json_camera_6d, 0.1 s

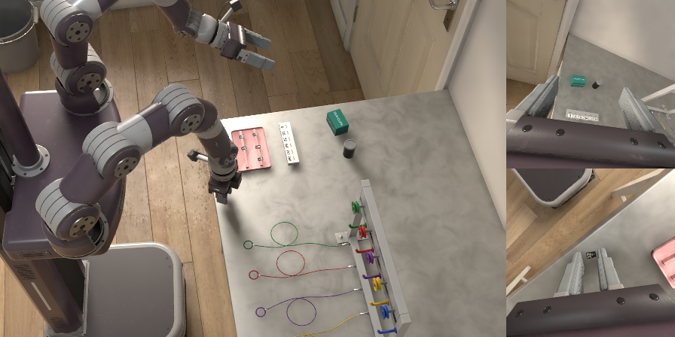R -78 71 1925, -1 52 85, 32 -80 50, 24. L 36 -297 1847, 89 30 34, 8 64 -76, 94. Camera 1695, 1 -53 -85
{"right": {"position": [-0.078, 0.071, 1.925], "rotation": [-0.946, -0.280, 0.163, 0.323, -0.805, 0.498], "gripper": 0.024}, "left": {"position": [0.036, -0.297, 1.847], "rotation": [0.450, -0.704, -0.550, 0.076, 0.644, -0.761], "gripper": 0.094}}

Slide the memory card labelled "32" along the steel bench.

{"right": {"position": [-0.079, 0.072, 1.927], "rotation": [-0.946, -0.280, 0.163, 0.324, -0.805, 0.497], "gripper": 0.024}, "left": {"position": [0.035, -0.297, 1.848], "rotation": [0.449, -0.703, -0.551, 0.076, 0.645, -0.761], "gripper": 0.094}}
